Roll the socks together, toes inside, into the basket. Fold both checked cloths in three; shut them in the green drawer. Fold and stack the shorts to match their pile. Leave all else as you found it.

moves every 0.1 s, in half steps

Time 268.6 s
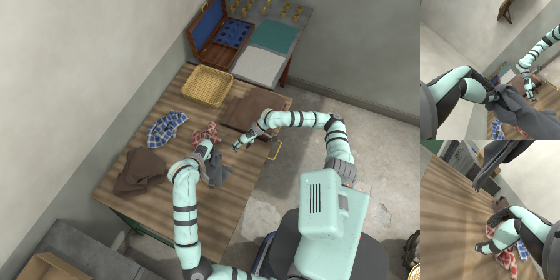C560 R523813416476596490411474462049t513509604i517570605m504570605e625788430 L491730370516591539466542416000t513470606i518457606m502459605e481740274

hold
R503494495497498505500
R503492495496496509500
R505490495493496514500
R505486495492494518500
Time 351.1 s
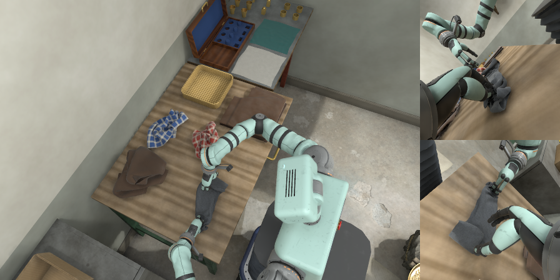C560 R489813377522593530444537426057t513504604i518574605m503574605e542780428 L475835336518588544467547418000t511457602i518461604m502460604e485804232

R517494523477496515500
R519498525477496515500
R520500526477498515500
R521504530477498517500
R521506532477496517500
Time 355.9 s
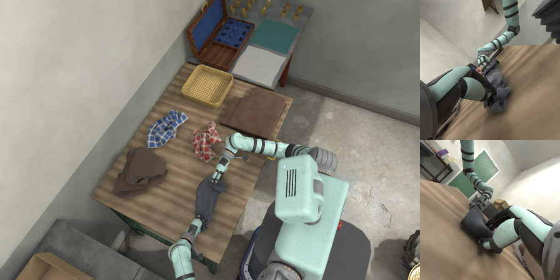C560 R493833384467580450457440433026t513520604i518559605m503559605e586826415 L475835336518588544467547418000t511457602i518461604m502460604e485804232

R500502498496500501500t499502501i500496500m500495500
R499502496i500496500m500495500
R499504496t500502501i500495500m500495500
R499504496498500502500t500503500i500495500m500495500
R499504494t500503500i500495500m500495500
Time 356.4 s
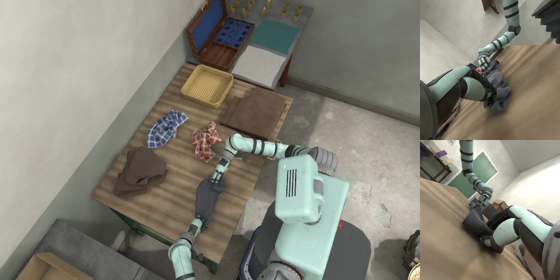C560 R493834384466578448457438434013t513527604i518553605m503552606e586827414 L475835336517588544467547418000t511457602i518461604m502460604e485804232

R499504494498500500500t500503501i500495500m500495500
R499504496498500500500i500494500m500494500
R497504495t500503500i500493499m500493499
R496504493498500502500t500498500i500492499m500492499
R496504491t500506498i500492497m500495497
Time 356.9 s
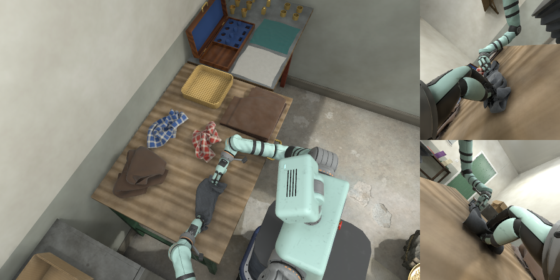C560 R492834383465577447458437435009t513528605i518550607m503549607e585828413 L475835336517588544467547418000t511457602i518461604m502460604e485804232

R496504491498500500500t501519493i499485494m501492495
R496506493t503531486i498479489m501488493
Rt504533483i498477488m501486493
R499502496
hold
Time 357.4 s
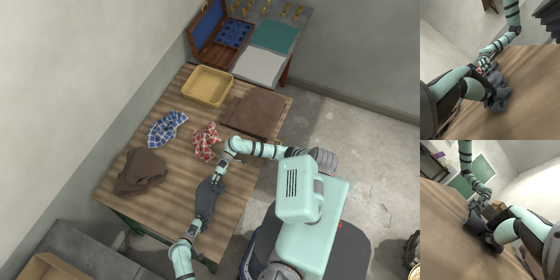C560 R491834382465577446458436436006t513530604i517548606m504549606e585828412 L475835336517588544467547418000t511457602i518461604m502460604e485804232

hold
hold
L501494496504500499500
Ri499476488 L498486492505498497500
L495480487509498496500
Rt504532483 L494480483513498495500
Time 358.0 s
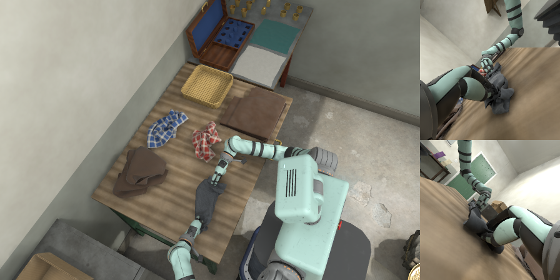C560 R491834382465577446458436436006t513530604i518548606m504549606e585828412 L474832335519586548469551420000t511457602i518461604m502460604e486804230

L495488478515498495500
L495498475515496495500
L495508475515496493500
L495514477515496495500
L498516480511496496500
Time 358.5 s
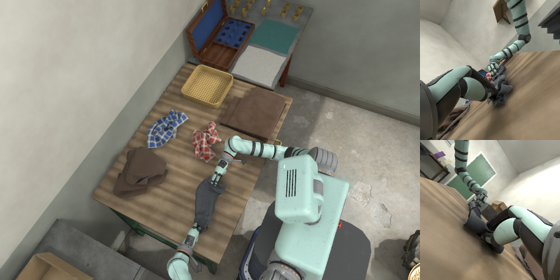C560 R491834382465577446458436436006t513530604i518548606m504549606e585828412 L473832328521577560474564427000t511457602i518461604m502460604e495810226

L499514484507498496500
L500508492
hold
hold
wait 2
L502500500
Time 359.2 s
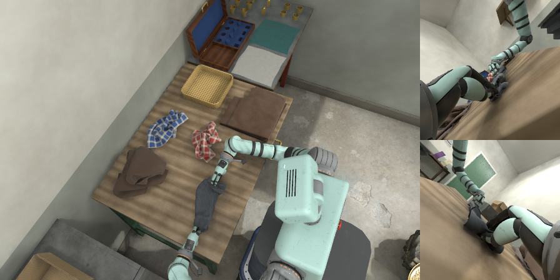C560 R491834382465577446458436436006t513530604i518548606m504549606e585828412 L472835326522575563476567429000t511456602i518461604m502460604e497812225

hold
hold
L500500500
hold
hold
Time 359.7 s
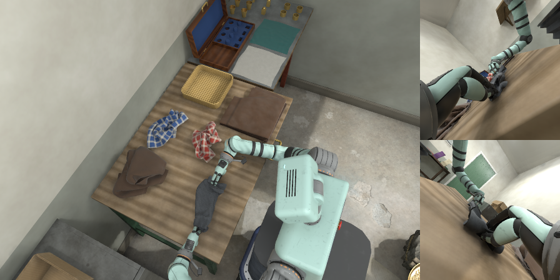C560 R491834382465577446458436436006t513530604i518548606m504549606e585828412 L472835326522575563476567429000t511456602i518461604m502460604e497812225

L502500500
hold
hold
hold
R502498498505498497500
R500494498511498494500 L502500500
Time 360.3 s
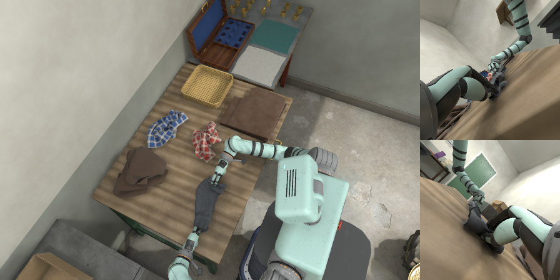C560 R491834382466578447458437434006t513530604i518548606m504549606e584828413 L472835326522575563476567429000t511456602i518461604m502460604e497812225

R499488496514500491500t504532483
R499484496520500488500e482482522 L502500500
R499482496523498485500
R499480494525498484500
R498480492525498484500 L502502500
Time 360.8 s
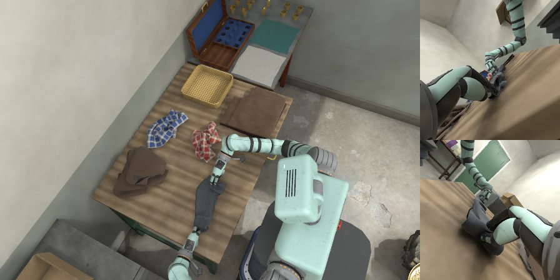C560 R491831381477590464452457424006t513529604i518547606m504548606e580822420 L472836326522575563476567429000t511456602i518461604m502460604e498812225

R498482492523498483500
R497484495525498482500 L502500500
R497484495525498484500t504534482
R496486491525498484500
R496486491525498484500
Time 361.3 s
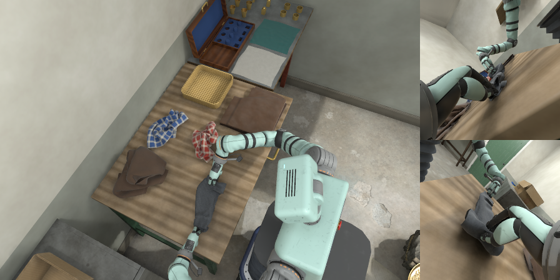C560 R490828380492599487449485416006t513528605i518546605m504547606e569811428 L472836326522575563476567429000t511456602i518461604m502460604e498812225

R496486489525498484500
R496486489525498484500
R495488487525498484500
R495490487525498484500m500487494e447464493
R495492487525498484500
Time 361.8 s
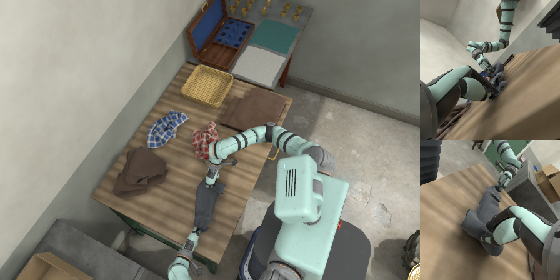C560 R489825378507599512450514415006t513528605i518546605m502546605e556799429 L472836326522575563476567429000t511456602i518461604m502460604e498812225

R495494485525498484500
R495496485526498486500t505536481i498477488
R493496485526498486500
R495498485525498484500
R494498483526496486500t504537481
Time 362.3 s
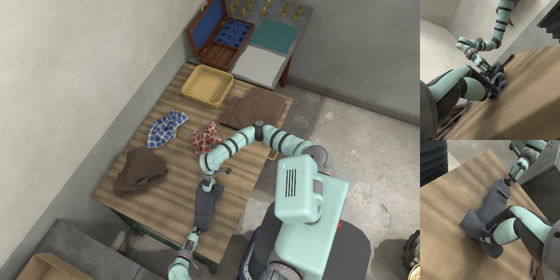C560 R487825374520591536455541421005t513527605i518545605m501544605e542788424 L472836326522575563476567429000t511456602i518461604m502460604e498812225

R492498483526496486500t504538481m503489495
R492500483526498486500
R492500481526498486500
R494500481526498486500
R494502481526498486500m503490494
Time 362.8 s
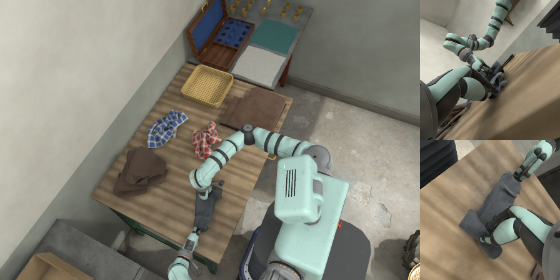C560 R485825370531576558465565433005t513526606i518544605m501543605e529779413 L472836326522575563476567429000t511456601i518461604m502460604e498812225

R492506479526498486500i498478489
R492510479524498489500
R494512481522498489500
R497512484518498490500t504540480m501489494 L502500502
R498508490513498493500i498478488
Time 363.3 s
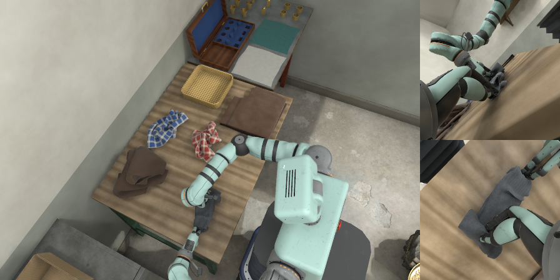C560 R483828365538557573474582449005t513526606i517543605m504543605e520774398 L472836326522574563476567429000t511456601i518461604m502460604e498812225

R499502496
R502500500502500500500
Re502510498
hold
hold
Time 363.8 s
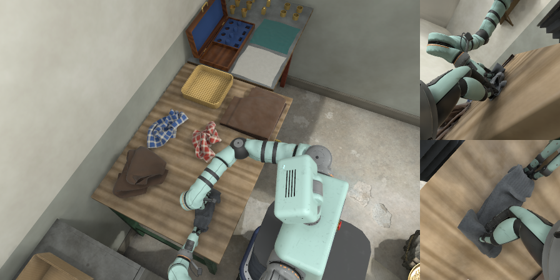C560 R483829365538554575476584452005t514526606i518543605m505543605e520775396 L472836326522574563476567429000t511456601i518461604m502460604e498813225

R502496500
hold
Rt503537482i498481490m499491495
Rt501524491i499492495m498499498
Rt499505497i500508500m499509500
Rt499496498i500514500m499512500
Ri500512500m499512500
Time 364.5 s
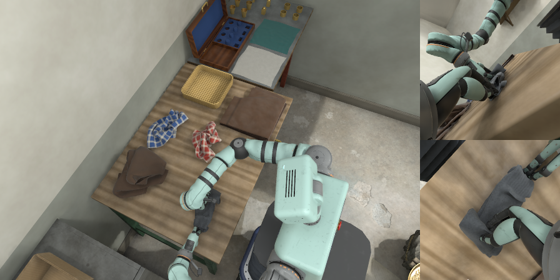C560 R483829365538554575476584452012t513527604i518551605m504551605e520775396 L472836326522574563476567429000t511456601i518461604m502460604e498812225

Rt499493499i499509499m498509500
Rt500497500i500502500m499503500
Rm500499500
Rt500505500m500499500
Rt501513497i500494498m500497499
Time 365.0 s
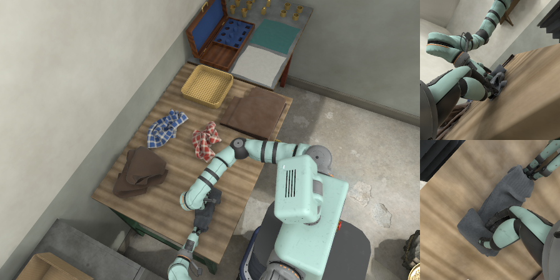C560 R483829365538554575476584452023t513522604i518558605m503557605e519775396 L472836326522574563476567429000t511455601i518461604m502460604e498812225

Rt502520495i499490497m500495499
Rt501515495
Rt500506499i500496500
Rt500500501i500498500m500499500
Rt500498501i500499500
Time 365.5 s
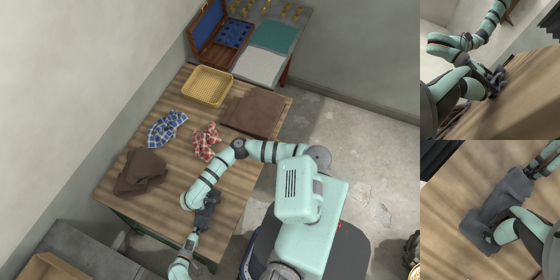C560 R483829365538554575476584452006t513534602i517552604m503554604e520775396 L472836326522574563476567429000t511455601i518461604m502460604e498812225

Rt500498501
Rt500498501i500501501
R503496504t500498501m500500501
Rt500498501
hold
hold
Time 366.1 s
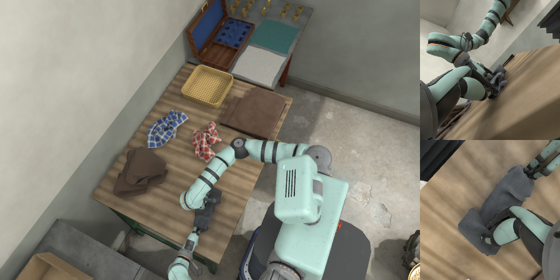C560 R483828365538554575476584452011t513529604i517553605m503554605e520775396 L472836326522574563476567429000t511454600i518461604m502460604e498812225

R501492494495500503500
R498484488489500506500t500495501i500504501m500503501
R493476487484500510500t500485501i501513501m500513501 Lt506480487
R493472485480500510500t500476500i500520500m500516500
R498470492476500511500t500479499i500518499m500518499
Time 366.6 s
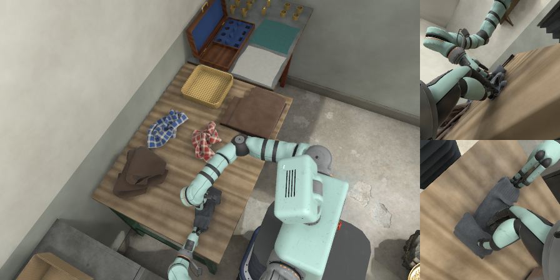C560 R481824361534567566470574440042t513513605i518568606m503567606e521775399 L472836326522574563476567430000t511453600i518461604m502460604e498813225

R502466502474500514500t500486499
R506464509474500514500
R509462512474500514500
R509464514474500514500
R510466516474500512500e531520540
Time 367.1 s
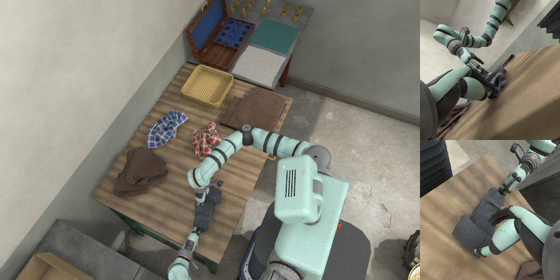C560 R482815363523585547462552424060t513503604i517576605m503576605e527776412 L472836326522574563476567430000t511453600i518461604m502460604e498813225

R510472518474500512500e532526536
R512478518474502514500e536530535
R512486520474500512500
R513494522474498512500
R513498524474500512500
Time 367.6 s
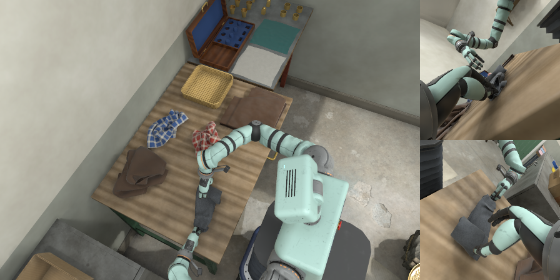C560 R484812368512597523457526414060t513503604i517576605m503576605e538785422 L472836326522574563476567429000t511453600i518461604m502460604e498812225

R516502525476500511500
R516504529476498513500
R517506533474498514500
R520512537474498512500
R520516539474498512500e560554506
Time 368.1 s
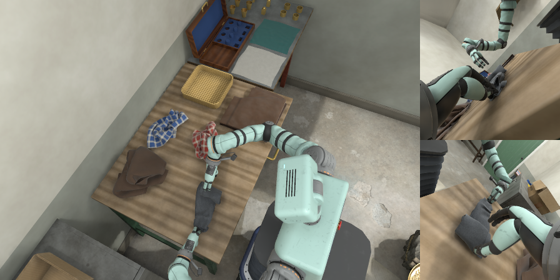C560 R488814376500600499457499410060t513503604i517576605m503576605e554797429 L472836326522574563476567429000t511453600i518461604m502461604e498812225

R520516537476498511500
R520518535478498511500
R516518529484500510500
R513514522489500506500
R506506511
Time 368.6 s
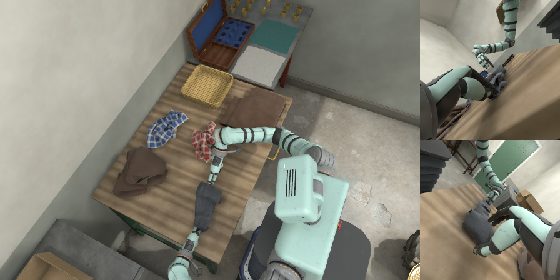C560 R492819383491598482459480411060t513503604i517576605m503576605e568808429 L472836326522575563476567429000t511453600i518461604m502461604e498812225

R502500502498500500500
hold
hold
R502498500
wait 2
R500498498
hold
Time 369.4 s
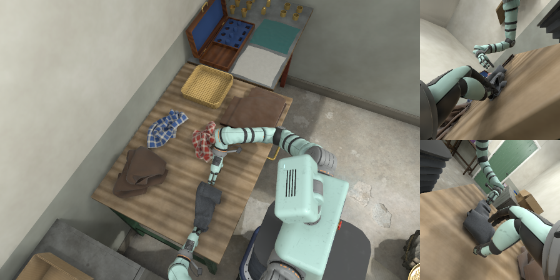C560 R492819383491598481459479411060t513503604i517576605m503576605e568809429 L472836326522575563476567429000t511453600i518461604m502461604e498812225

hold
hold
R502502500496500501500
R502508500491500504500
R500512498487502507500
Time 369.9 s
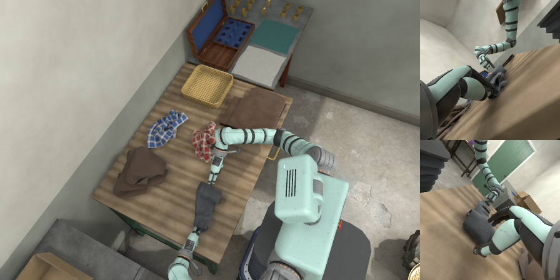C560 R492821383489597477459474413060t513503604i517576605m503576605e569810428 L472836326522575563476567429000t511453600i518461604m502461604e498812225

R497516496484502510500
R496520493482502510500
R496520489480502510500
R493520487480504510500
R493522485480504510500
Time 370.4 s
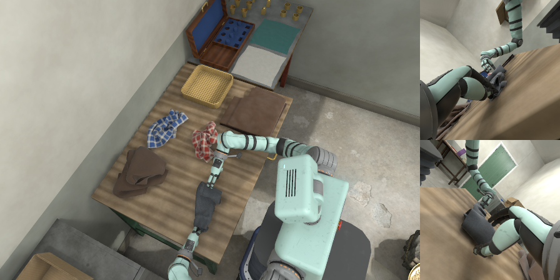C560 R489826380480589460460455420060t513503604i517576605m503576605e574820420 L472836326522575563476567429000t511453600i518461604m502461604e498812225

R492520481482502510500
R492516481483500508500
R494512483487500507500e497522468
R495506485493500506500
R498504490496500503500
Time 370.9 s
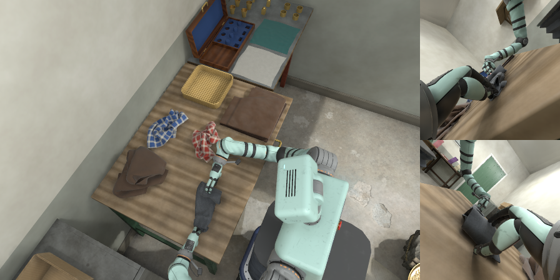C560 R487830375474582449463443427060t513503604i517576605m503576605e574826412 L472836326522575563476567429000t511453600i518461604m502461604e498812225

hold
R502500500
hold
Rt500504500i500496500m500497500
R502502500t500507500i500494500m500495500
R502504500498500500500i500494500m500495500
R502502498t500506500i500494500m500495500
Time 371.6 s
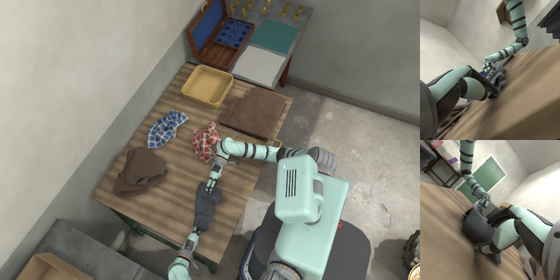C560 R487831375474582449463442427049t513509604i517570605m503572605e575827411 L472836326522575563476567429000t511453600i518461604m502461604e498813225

R500502498498500502500t500505500i500495500m500495500
R500502498498500502500i500495500m500495500
R499500496498500500500t500503500i500495500m500495500
R499500496498500500500t500503500i500495500m500495500
R499502496498500500500t500503500i500495500m500495500
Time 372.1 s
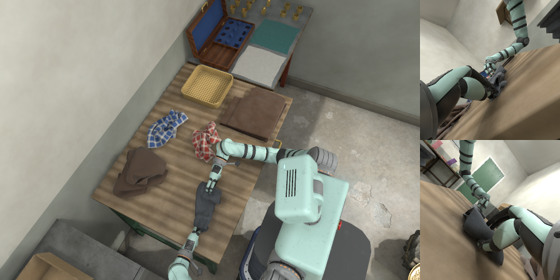C560 R487832374473581447464441428035t513516604i517563605m503564605e574827410 L472836326522575563476567429000t511453600i518461604m502461604e498812225

R502502498498500500500t500503500i500496500m500495500
R502502498498500502500t500503500i500495500m500495500
R499502496498500502500i500496500m500495500
R499502496498500500500t500502501i500495500m500495500
R499502496496500501500t500502501i500495500m500495500
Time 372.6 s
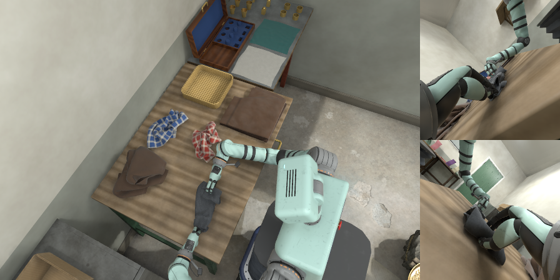C560 R486833373473580446464440429024t513521604i517557605m503558605e574828409 L472836326522575563476567429000t511453600i518461604m502461604e498812225

R499502494t500502501i500495500m500495500
R499504494t499503500i500495500m500495500
R499504496498500502500t499503500i500495500m500495500
R499504496t500503500i500494500m500494500
R499504496498500500500t500503500i500493499m500494499
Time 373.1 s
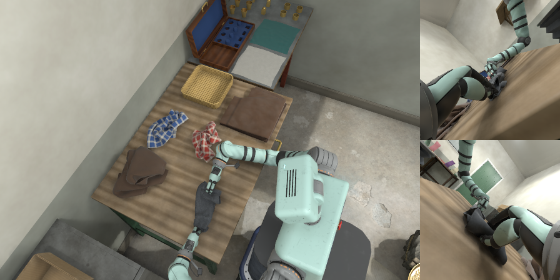C560 R486834372472578444465438430012t513527604i517551606m503551606e574829407 L472836326522575563476567429000t511453600i518461604m502461604e498813225

R499504494t500503500i500492499m500493499
R498506492498500500500t500498500m500493499
R498506490496500501500i500497499m500493499
R496506489t500507498i500492497m501496497
R500498500500500500500t502520493i499484493m501493495 L500502500
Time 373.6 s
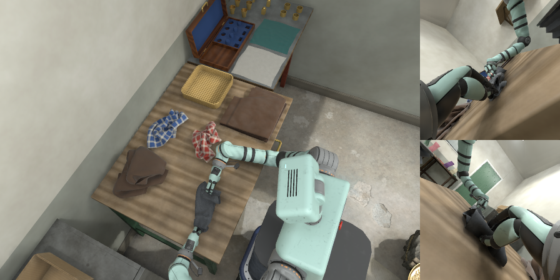C560 R485833372471577444466437431009t513526604i518548606m503546606e574829407 L473836326522575563476567429000t511453600i518461604m502461604e498812226

R500498500t503531486i498478489m501489493
Rt504533484i497477488m501488493 L500500502500500500500
Rm501488494
hold
R500498502
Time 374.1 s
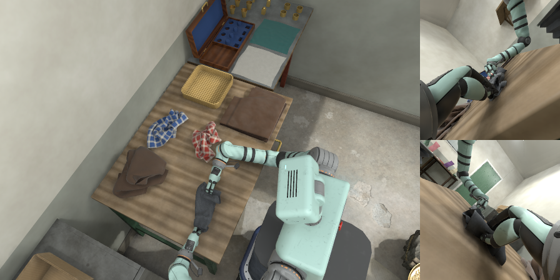C560 R485833372471577444466437431005t513528604i518546606m503547606e574829407 L473836326522574563476567430000t511453600i518461604m502461604e498813226

R500496500504500497500t504532484i498477488m502487493 L500502500
R498492498509500496500
R499488494515498493500
R498484492518498490500
R498482490522498489500
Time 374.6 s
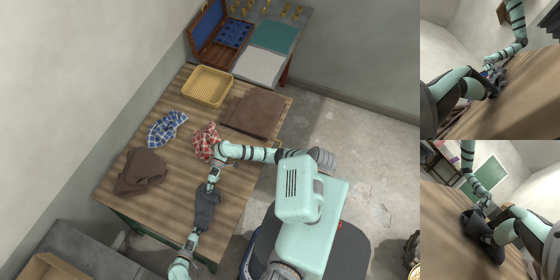C560 R485831371476584452463446424005t513528604i518544605m508546605e571826411 L472836326522574563476567430000t511453600i518461604m502461604e498813225

R496482491526498486500
R496482489528496486500 L502500502
R495482487526496486500
R495482485526496488500 L502502500
R494482483526496488500
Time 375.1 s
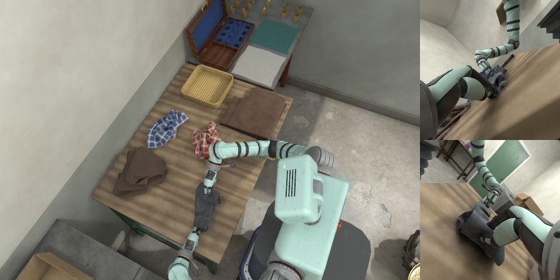C560 R484828368488596475460472413005t513527604i517544605m508546605e562816418 L472836326522574563476567430000t511453600i518461604m502461604e498813225

R494482483526496488500
R494484483528496488500
R494486481528496488500e448462497
R494488479526496488500
R493490477526496488500t504534483
